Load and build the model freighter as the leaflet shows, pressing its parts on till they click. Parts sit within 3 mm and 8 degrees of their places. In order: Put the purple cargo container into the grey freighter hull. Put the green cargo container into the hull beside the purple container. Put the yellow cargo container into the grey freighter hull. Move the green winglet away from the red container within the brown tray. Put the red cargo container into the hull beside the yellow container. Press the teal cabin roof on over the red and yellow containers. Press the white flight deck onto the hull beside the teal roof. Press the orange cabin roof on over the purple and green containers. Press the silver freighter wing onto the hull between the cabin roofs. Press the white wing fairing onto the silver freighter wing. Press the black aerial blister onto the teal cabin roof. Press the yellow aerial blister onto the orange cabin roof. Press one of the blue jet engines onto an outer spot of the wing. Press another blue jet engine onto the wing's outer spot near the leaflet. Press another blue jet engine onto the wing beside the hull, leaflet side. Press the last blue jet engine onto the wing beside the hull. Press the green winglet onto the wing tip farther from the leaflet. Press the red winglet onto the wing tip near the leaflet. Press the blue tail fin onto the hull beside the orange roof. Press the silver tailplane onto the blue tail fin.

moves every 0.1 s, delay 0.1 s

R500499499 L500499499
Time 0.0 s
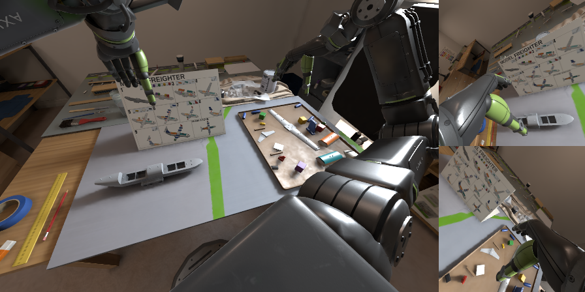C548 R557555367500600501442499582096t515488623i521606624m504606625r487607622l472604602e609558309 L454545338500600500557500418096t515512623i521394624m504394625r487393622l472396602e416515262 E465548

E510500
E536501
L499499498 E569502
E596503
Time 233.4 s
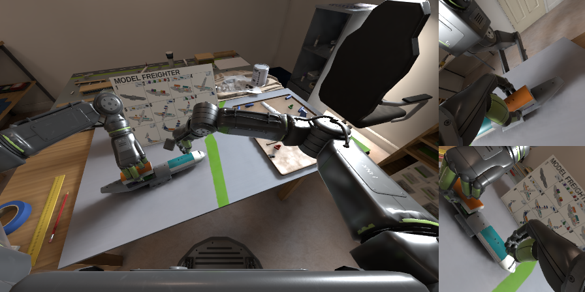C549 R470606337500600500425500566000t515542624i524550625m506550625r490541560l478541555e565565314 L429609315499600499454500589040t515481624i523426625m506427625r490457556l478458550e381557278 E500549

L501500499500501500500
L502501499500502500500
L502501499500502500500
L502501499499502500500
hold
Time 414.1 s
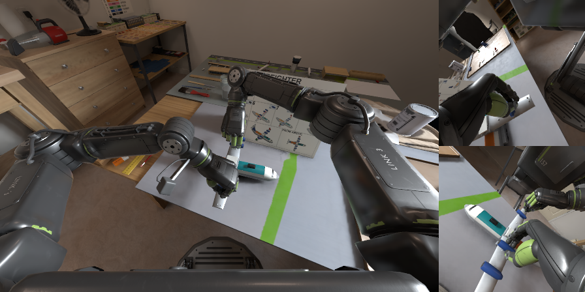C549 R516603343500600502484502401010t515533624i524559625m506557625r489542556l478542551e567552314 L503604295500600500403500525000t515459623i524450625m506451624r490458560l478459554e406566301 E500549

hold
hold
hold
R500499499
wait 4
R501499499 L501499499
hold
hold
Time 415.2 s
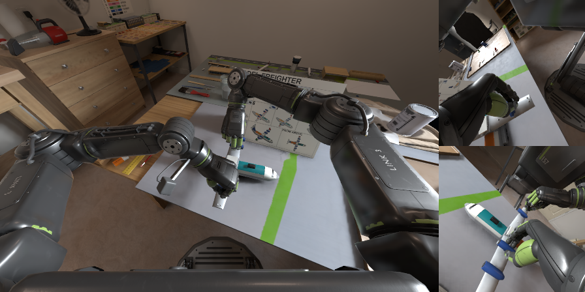C549 R516604343500600502484502401010t515533624i524559625m506557625r489542556l478542551e567553314 L503604295500600500403500525000t515459623i524450625m506451624r490458560l478459554e406566301 E500549

hold
R502501500500499499500
R503502501
hold
R501499500501500500500
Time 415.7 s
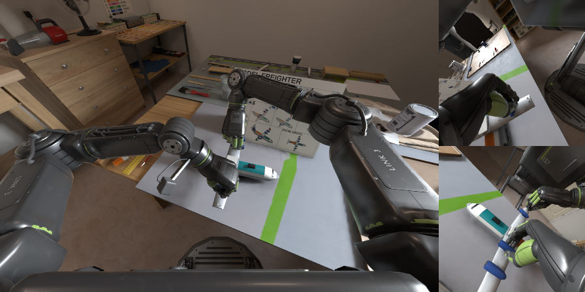C549 R517604343501600502485502401010t515533624i524559625m506557625r489542556l478542551e567553314 L503604295500600500403500525000t515459623i524450625m506451624r490458560l478459554e406566302 E500549

R501499499
hold
hold
hold
R500499499 L499503499
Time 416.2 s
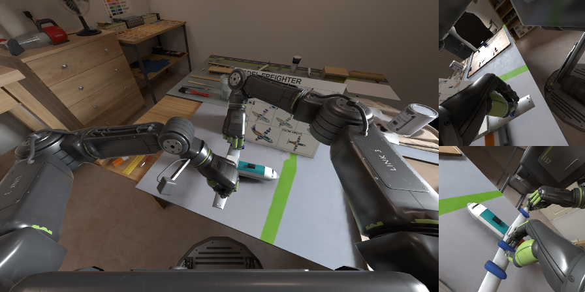C549 R517604343501600503485503401010t515533624i524559625m506557625r489542556l478542551e567553314 L503604295500600500403500525000t515459623i524450625m506451624r490458560l478459554e406566302 E500549

R499500499499500499500 L498506499
R498501498t499512496r500501500 L499507498
R498502498 L500507498
R499502498 L500507499
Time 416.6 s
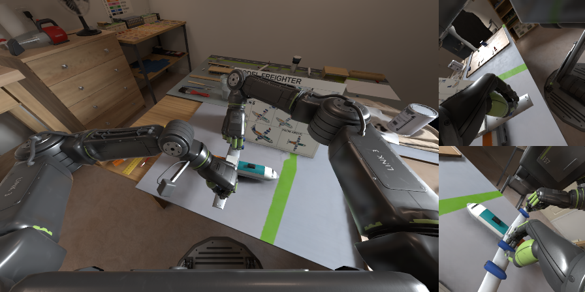C549 R517605343502600502485502401010t515533624i524559625m506557625r489542556l478542551e566553314 L502606295500600500403500525000t515459623i524450625m506451624r490458560l478459554e405568301 E500549

Re498498501 L500506500
R500501498
R499502498 L500501499
hold
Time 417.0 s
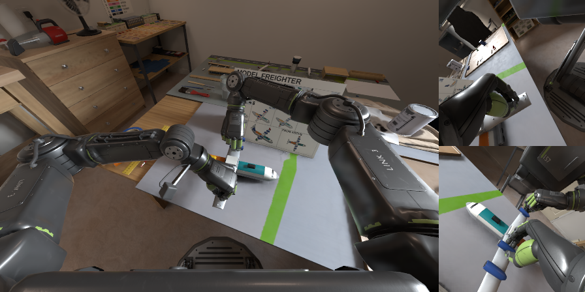C549 R516606343502600502485502401010t514533624i524559625m506557626r490543556l478542551e566553314 L502609295500600500403500525000t515459623i524450625m506451624r490458560l478459554e405569300 E500549

R500501499
hold
R501501499
hold
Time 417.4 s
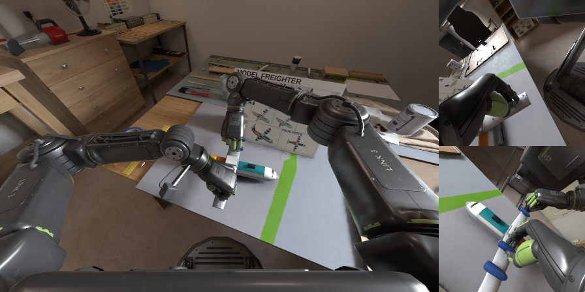C549 R516607343502600502485502401010t514532624i524559625m506557625r490543556l478542551e566554314 L502609295500600500403500525000t515459623i524450625m506451624r490458560l478459554e405569300 E500549

hold
hold
Rt501513496m500494498
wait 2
Rt500507498i500498499m499497499
Rt499500500i500499500m499500500
Rt500498500i500502500m500502500
Rt500496500i500504500m500504500
Rt500494500i500507500m500510500r500499502l500499501
Rr500500504l501498505
Rt501499500m500505500r500500504l500499503
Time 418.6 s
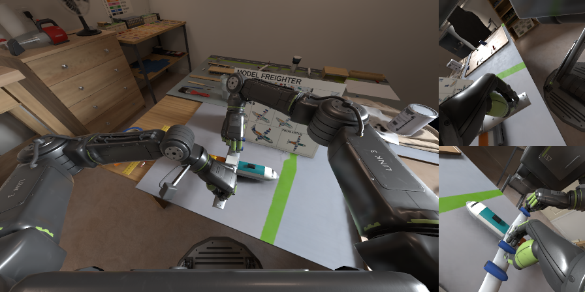C549 R516607343502600502485502401023t514526624i524564625m506565625r490542557l478541552e566554314 L502609295500600500403500525000t515459623i524450625m506451624r490458560l478459554e405569300 E500549

Rr500499503l501498503
R500496499r500497504l501498503
R500492500500501500500r500498504l501499504
R499490500500503501500r500499503
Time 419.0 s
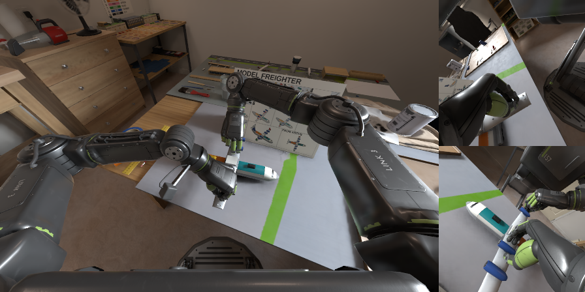C549 R516606343502600502484502401025t515526624i524566625m506567626r490540563l479539557e566554314 L502609295500600500403500525000t515459623i524450625m506451624r490458560l478459554e405569300 E500549

R498492500500505501500r500500502
R499494501500505501500r500500502l500500501
R499494501499505501500
R499496500499504501500
